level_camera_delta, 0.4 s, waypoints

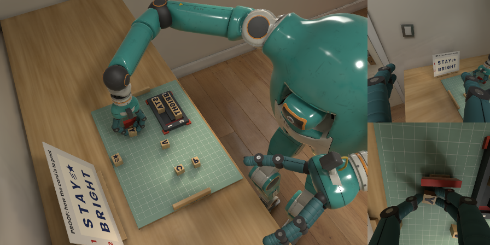R -220 869 665, 0 100 0, 85 0 53, 23, tips 0 -20 146, 12 20 146, -12 20 147. L 105 522 245, -93 35 -10, -10 0 99, 126, tips 0 75 145, 12 -74 147, -12 -74 147. Base. Camera 904, -4 78 62, 100 5 0

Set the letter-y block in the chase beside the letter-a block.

R500495500500500500478t500512495i500492497m500490497 L500500500
